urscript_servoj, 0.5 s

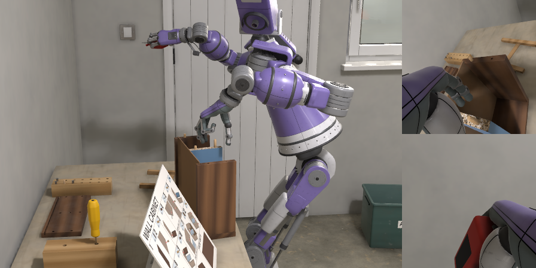R joints 69 59 -21 130 23 -76 -20, 557 -324 452, 67 -66 -34, 73 66 16, 33, tips -4 21 121, 21 65 124, 4 74 126, -16 67 122. L joints 126 145 -88 136 104 -73 -30, 182 429 269, -4 5 -100, -94 34 6, 70, tips 15 -4 125, 24 -89 125, 6 -89 125, -10 -40 66. Torso joints 447. Base. Camera -52 2050 791, 16 -94 -29, -99 -17 -1
servoj([1.2082, 1.0242, -0.3671, 2.2637, 0.4095, -1.3260, -0.3542]) # right
rq_move(167) # right
set_thumb([-0.004, 0.021, 0.121]) # right
set_index([0.021, 0.065, 0.124]) # right
set_middle([0.004, 0.074, 0.126]) # right
set_ring([-0.016, 0.067, 0.122]) # right
servoj([2.2011, 2.5312, -1.5322, 2.3782, 1.8231, -1.2754, -0.5284]) # left
rq_move(70) # left
set_thumb([0.015, -0.004, 0.125]) # left
set_index([0.024, -0.089, 0.125]) # left
set_middle([0.006, -0.089, 0.125]) # left
set_ring([-0.010, -0.040, 0.066]) # left
set_torso([0.447])
set_base([0.000, 0.000, 0.0000])

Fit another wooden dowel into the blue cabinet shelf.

servoj([1.2104, 1.0232, -0.3674, 2.2643, 0.4103, -1.3285, -0.3549]) # right
rq_move(208) # right
set_thumb([0.011, 0.069, 0.101]) # right
set_index([0.020, 0.040, 0.113]) # right
set_middle([0.005, 0.056, 0.120]) # right
set_ring([-0.014, 0.063, 0.122]) # right
servoj([2.1799, 2.4886, -1.4652, 2.3806, 1.8570, -1.2904, -0.4744]) # left
set_thumb([0.015, -0.005, 0.125]) # left
